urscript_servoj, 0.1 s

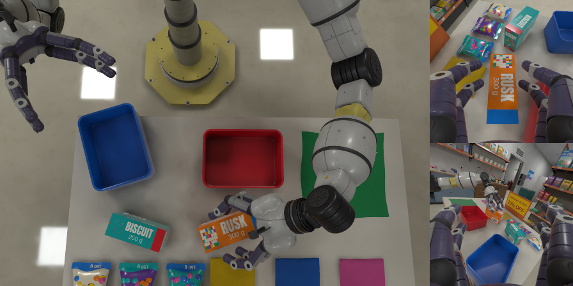R joints 20 16 -3 139 -115 71 -119, 611 -102 375, 53 84 -7, 82 -49 30, 202, tips 29 -117 235, 29 116 235, -29 116 235, -29 -116 235. L joints 54 39 -31 79 -96 80 -131, 911 356 154, 34 -62 -71, -88 -48 0, 102, tips 29 65 235, 29 -63 235, -29 -63 235, -29 63 235. Torso joints 570. Camera 820 303 1129, -18 -3 -98, -17 99 0
servoj([0.3506, 0.2730, -0.0498, 2.4256, -2.0071, 1.2329, -2.0789]) # right
rq_move(0) # right
set_thumb([0.029, -0.117, 0.235]) # right
set_index([0.029, 0.116, 0.235]) # right
set_middle([-0.029, 0.116, 0.235]) # right
set_ring([-0.029, -0.116, 0.235]) # right
servoj([0.9400, 0.6866, -0.5391, 1.3744, -1.6831, 1.3908, -2.2781]) # left
rq_move(126) # left
set_thumb([0.029, 0.065, 0.235]) # left
set_index([0.029, -0.063, 0.235]) # left
set_middle([-0.029, -0.063, 0.235]) # left
set_ring([-0.029, 0.063, 0.235]) # left
set_torso([0.570])

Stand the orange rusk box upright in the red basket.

servoj([0.3499, 0.2731, -0.0492, 2.4255, -2.0064, 1.2322, -2.0799]) # right
servoj([0.9266, 0.6871, -0.5416, 1.3783, -1.6887, 1.3749, -2.2812]) # left
rq_move(132) # left
set_thumb([0.029, 0.063, 0.235]) # left
set_index([0.029, -0.060, 0.235]) # left
set_middle([-0.029, -0.060, 0.235]) # left
set_ring([-0.029, 0.060, 0.235]) # left
